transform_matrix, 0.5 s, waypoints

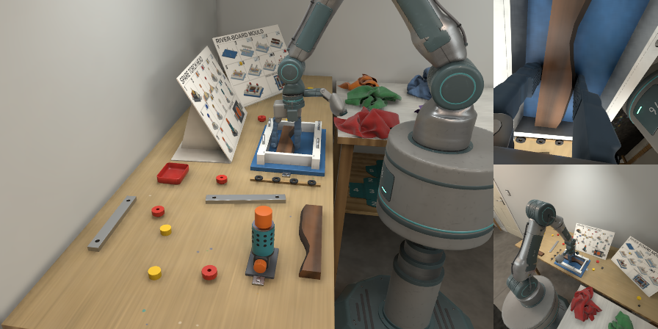R 445 -67 28, -9 0 -100, -99 5 9, 56. Base. Camera 445 1122 598, 11 -87 -48, -99 -13 0
matrix: -0.047 -0.995 -0.091 0.445 -0.999 0.048 -0.003 -0.067 0.007 0.090 -0.996 0.028; gripper: 0.056
base: 0.000 0.000 0.000

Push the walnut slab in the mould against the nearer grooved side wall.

matrix: -0.047 -0.995 -0.091 0.444 -0.999 0.048 -0.003 -0.068 0.008 0.090 -0.996 0.044
